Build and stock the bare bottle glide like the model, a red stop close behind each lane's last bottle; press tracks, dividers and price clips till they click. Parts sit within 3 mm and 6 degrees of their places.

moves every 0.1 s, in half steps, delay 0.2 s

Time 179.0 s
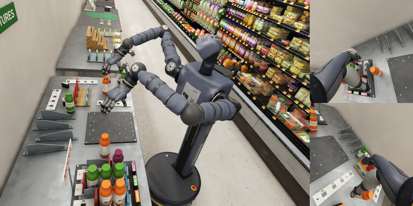C536 R456664541500600500418500443096t515488623i521606624m504606625r487607622l472604602e533601609 L475650434500600500582500557096t515512623i521394624m504394625r487393622l472396602e558618398

hold
R500496500 L500496500
R500486500e500486500 L500486500e500486500
R500472500e500472500 L500472500e500472500
R502460501e500460500 L503460499e500460500
R503452499e502458501 L503452499e500454500
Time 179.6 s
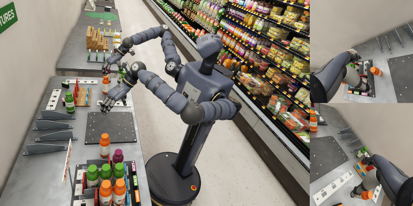C536 R455660541500600500418500443096t515488623i521606624m504606625r487607622l472604602e533598609 L475647434500600500582500557096t515512623i521394624m504394625r487393622l472396602e558615398

R501448498e502456501 L502448501e499452502
R500450500e500456500 L500450500e499454502
R500456500e500456500 L500456500e500456500
R500458500e500456500 L500458500e500458500
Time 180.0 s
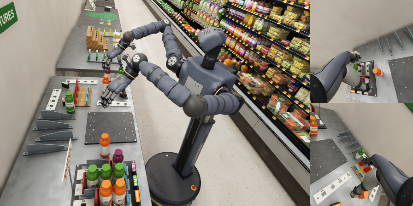C536 R456650541500600500418500443096t515488623i521606624m504606625r487607622l472604602e534588609 L475636434500600500582500557096t515512623i521394624m504394625r487393622l472396602e558605398

R500456500e500458500 L501456498e500458500
R500456500e500458500 L501456498e500458500
R502458501e500458500 L500460500e500458500
R502460501e500458500 L500460500e500458500
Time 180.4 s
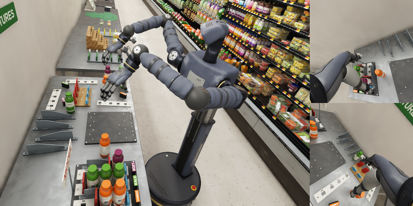C536 R456640541500600500418500443096t515488623i521606624m504606625r487607622l472604602e534579609 L475627433500600500582500557096t515512623i521394624m504394625r487393622l472396602e558596398

R500460500e500458500 L500460500e500458500
R500460500e498458499 L500460500e500460500
R501460498e500458500 L500460500e501460498
R501466498e498458499 L502466501e501462498
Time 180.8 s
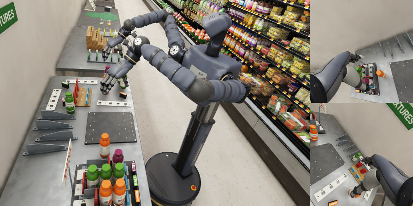C536 R456632541500600500418500443096t515488623i521606624m504606625r487607622l472604602e534570609 L475618434500600500582500557096t515512623i521394624m504394625r487393622l472396602e558587398

R500478500e498468499 L503478499e501472498
Re498484499 L501492498
hold
hold
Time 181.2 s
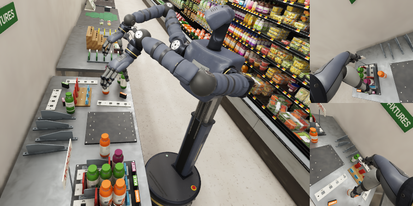C536 R456627541500600500418500443096t515488623i521606624m504606625r487607622l472604602e533564608 L475614433500600500582500557096t515512623i521394624m504394625r487393622l472396602e558581398

hold
hold
hold
Lr500503501
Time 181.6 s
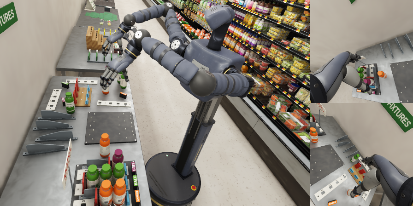C536 R456627541500600500418500443096t515488623i521606624m504606625r487607622l472604602e533564608 L475614433500600500582500557096t515512623i521394624m504394625r487393622l472396602e558581398

Li501500500m501500500r500525500l501510505
Li502500500m502500500r501555484l504540505
Li502500500r502559458l507562483
Lr502538446l506552457
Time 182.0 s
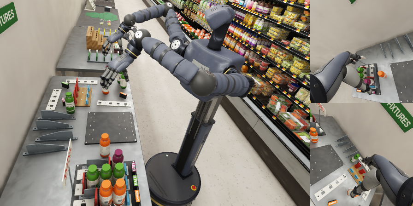C536 R456627541500600500418500443096t515488623i521606624m504606625r487607622l472604602e533564608 L475614433500600500582500557096t515512623i522395624m505394625r488422621l473410608e558581398

Lr502513462l503524456
Ll500503473
Lr500500496l500500493
Ll501500498
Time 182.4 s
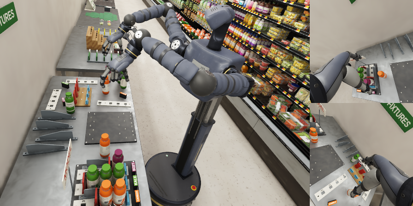C536 R456627541500600500418500443096t515488623i521606624m504606625r487607622l472604602e533564608 L475614434500600500582500557096t515512623i523394624m506394625r490460568l478462563e558581398

Rr500498500 Ll501500498
Ri501500500m501500500r500475500l501490505 Ll501500498
Ri502500500m502500500r501445484l504460505 Ll500500499
Ri502500500r502441459l507438483 Ll500499499
Rr502462446l506448457
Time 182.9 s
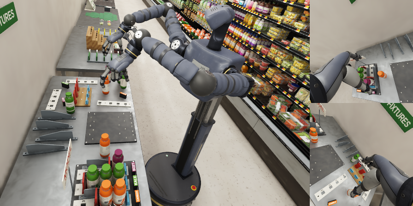C536 R456627541500600500418500443096t515488623i522605624m505606625r488578620l473590608e533564608 L475614434500600500582500557096t515512623i523394624m506394625r490460566l479462560e558581398

Rr501487462l503476456
Rl500497473
Rr501500496l500500493
Rl501500498
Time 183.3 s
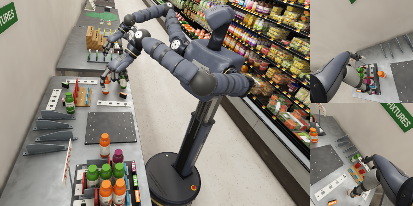C536 R456627541500600500418500443096t515488623i523606624m506606625r489540568l478538563e533564608 L475614434500600500582500557096t515512623i523394624m506394625r490460566l479461559e558581398

Rl501500498 L501500503502500501500
Rl501500498 L501506507507500499500
Rl500500499 L505512513512502497500
Rl500501499 L507516519519502497500
L508522526526502496500
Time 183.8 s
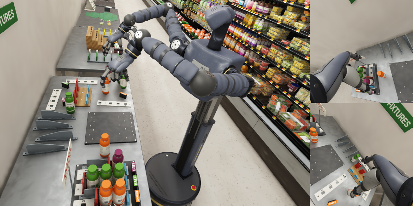C536 R456627541500600500418500443096t515488623i523606624m506606625r490540566l479538560e533564608 L475614435501600503582497557096t515512623i523394624m506394625r490460566l479461559e558583397

L511526534531504494500e504524486
L514524541538504493500e507526484
L518522548545502492500e508534482
L522520554551500490500e508542482
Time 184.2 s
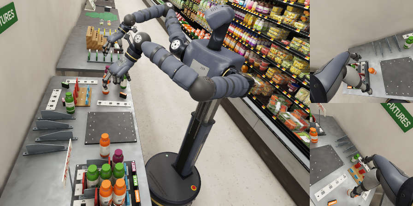C536 R456627541500600500418500443096t515488623i523606624m506606625r490540566l479539559e533563608 L478619442504597523583484553096t515512623i523394624m506394625r490460566l479461559e559588394

L527514558555500490500e512548479
L529504557562498488500e514552478
L533494559568496485500e516556479
L535482553572494482500e521562479
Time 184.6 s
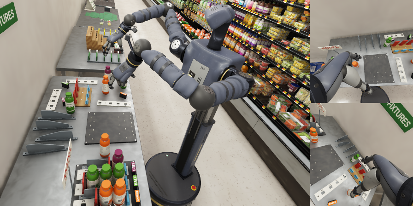C536 R456627541500600500418500443096t515488623i523606624m506606625r490540566l479539559e533564608 L483622455511581558581459542096t515512623i523394624m506394625r490460566l479461559e561598390

L536468547577494480500e525564478
L535456535581490475500e530564478
L531442523585488472500e536568479
L529432504588486469500e539572482
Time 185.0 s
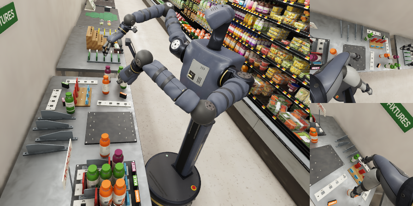C536 R456627541500600500418500443096t515488623i523606624m506606625r490540566l479539559e533564608 L490616467516537591572433515096t515512623i523394624m506394625r490460566l479461559e566611386

L526426481591486464500e544576485
L521422459592486460500e550576487
L514424434594486457500e555574490
L509432412595486455500e561572492
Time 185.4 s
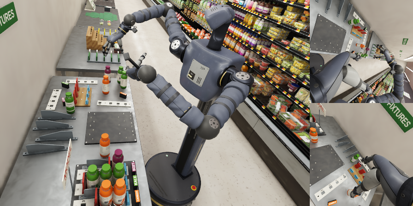C536 R456627541500600500418500443096t515488623i523606624m506606625r490540566l479539559e533564608 L496598467506471596554420473096t515512623i523394624m506394625r490460566l479461559e576626382

L505446391596486451500e568572495
L504462373597488449500e572568500
L505482357596490447500e576564501
L504504349596494447500e579560505
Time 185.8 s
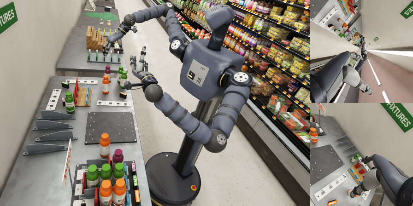C536 R456627541500600500418500443096t515488623i523606624m506606625r490540566l479539559e533564608 L496583445477419554535441427096t515512623i523394624m506394625r490460566l479461559e590640381

L507526348597496445500e582554508
L510548351597498445500e585548512
L516570361596500447500e586542512
L524588373594502448500e587534515
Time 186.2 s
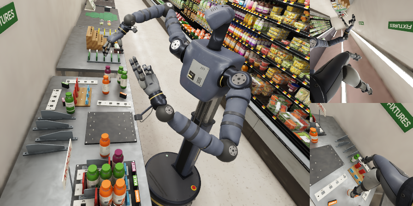C536 R456627541500600500418500443096t515488623i523606624m506606625r490540566l479539559e533564608 L496585411441420492524491403096t515512623i523394624m506394625r490460566l479461559e607651381

L530600389594504448500e589526516
L539610403591504449500
L549618419591504449500
L562620431590504446500
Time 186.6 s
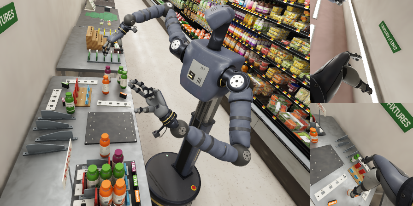C536 R456627541500600500418500443096t515488623i523606624m506606625r490540566l479539559e533564608 L500606384417469454529546416096t515512623i523394624m506394625r490460566l479461559e626656384

L573616441585500446500e590496519
L585604448577496447500e582496523
L590586455564492450500e573494524
L591566458549490454500e561488521
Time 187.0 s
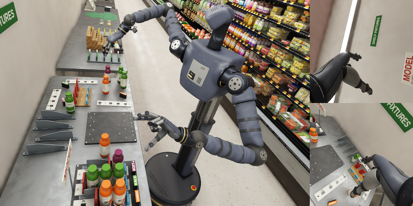C536 R456627541500600500418500443096t515488623i523606624m506606625r490540566l479539559e533564608 L514633369417533456553573456096t515512623i523394624m506394625r490460566l479461559e645655388

L592550462539488458500e553486519
R500500500 L593538465531488459500e546484514
L592528471526488461500e541484512
L589522477524488465500e537482510
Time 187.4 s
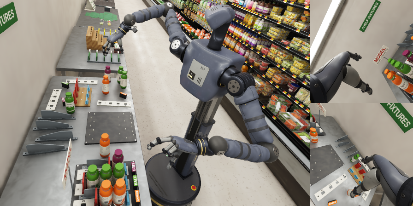C536 R456627541500600500418500443096t515488623i523606624m506606625r490540566l479539559e533564608 L535648362437571469577562485096t515512623i523394624m506394625r490460566l479461559e658651391

L587516482522488466500e535478509
L584510489519490467500e532478508
L580504497518490471500e530478507
L575502499517492472500e529478504
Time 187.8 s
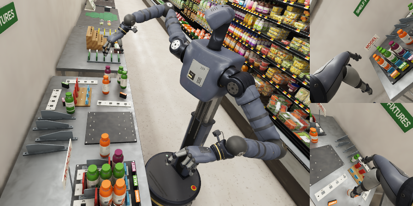C536 R456627541500600500418500443096t515488623i523606624m506606625r490540566l479539559e533563608 L555653358460589480591541501096t515512623i523394624m506394625r490460566l479461559e666647394

L570500501516492474500
L564496504513494475500
L558494506512494477500
L552494506511496481500
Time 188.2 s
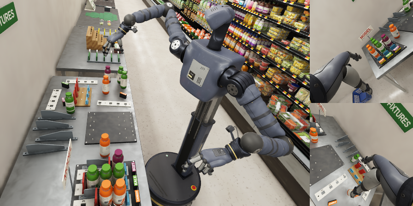C536 R456627541500600500418500443096t515488623i523606624m506606625r490540566l479539559e533564608 L572654359479597490597522511096t515512623i523394624m506394625r490460566l479461559e671643395

L545494507508496482500e514482502
L538494508507496485500e514482502
L532494508506496487500e513484501
L526494505505498489500e507488499
